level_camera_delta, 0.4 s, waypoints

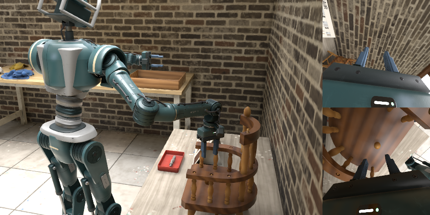R 209 612 1196, -1 100 0, -88 -1 -47, 50. L 0 337 1894, 96 0 -30, 0 -100 0, 44. Base. Camera 965, 0 32 95, 100 0 0

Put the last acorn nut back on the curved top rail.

R498566499501397499500 L500500500 B500500500
